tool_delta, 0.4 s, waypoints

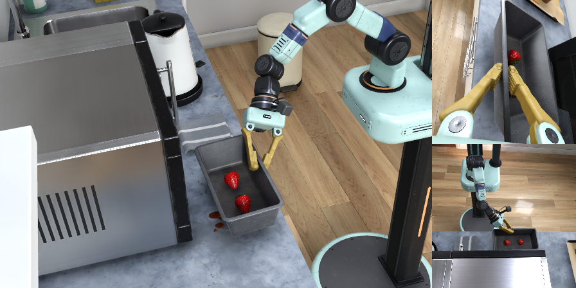R 38 837 978, -17 61 -77, -95 -32 -5, 3. Camera 923, -4 62 78, 100 7 0

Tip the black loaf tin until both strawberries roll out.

R502502495499499498497
